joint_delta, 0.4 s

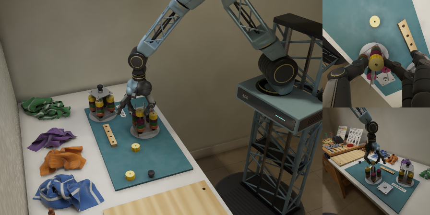R joints 25 34 -10 111 9 36 7, 578 -337 162, 1 -1 -100, 66 -75 1, 36, tips 0 -31 176, 30 96 176, 0 29 178, -30 95 176. Torso joints 571. Camera 1274 897 1104, -46 -70 -55, -83 55 0

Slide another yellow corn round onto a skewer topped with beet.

R507529508505508465493502t500499500i500500500m500501500r500501499
